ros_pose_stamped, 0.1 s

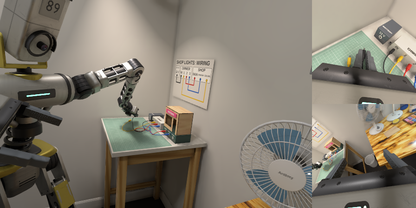R 370 -135 1090, 55 72 -43, 65 -69 -32, 110. L 33 747 878, 2 80 -60, 100 -2 0, 11. Base. Camera 704 -347 1256, -41 88 -21, 89 44 9
right_pose: {position: {x: 0.3699, y: -0.1348, z: 1.0901}, orientation: {x: -0.813, y: -0.228, z: -0.429, w: 0.320}}
right_gripper: {position: 0.1100}
left_pose: {position: {x: 0.0326, y: 0.7471, z: 0.8778}, orientation: {x: -0.640, y: -0.625, z: -0.319, w: 0.314}}
left_gripper: {position: 0.0107}
base: {forward: 0.0000, left: 0.0000, turn_left: 0.000}

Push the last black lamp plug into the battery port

left_pose: {position: {x: 0.0387, y: 0.7663, z: 0.8768}, orientation: {x: -0.692, y: -0.567, z: -0.345, w: 0.285}}
left_gripper: {position: 0.0000}
base: {forward: 0.0000, left: -0.0001, turn_left: 0.000}
